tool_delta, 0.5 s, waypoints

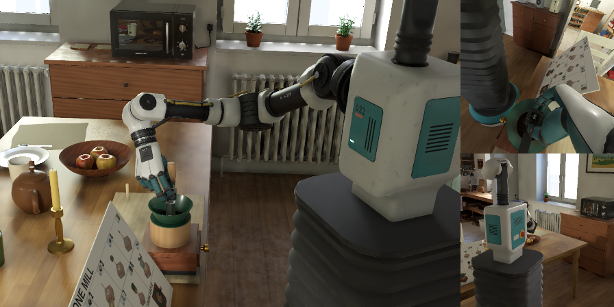R -132 669 1217, 39 92 11, 3 11 -99, 27, tips 14 26 124, 23 67 125, 6 69 125, -10 43 56, -22 42 51. Base. Camera 902, 2 41 91, 100 -4 0

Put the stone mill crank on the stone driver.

R498500506502496501485t504521494i499488496m500494498r500499501l501499501 B500500500
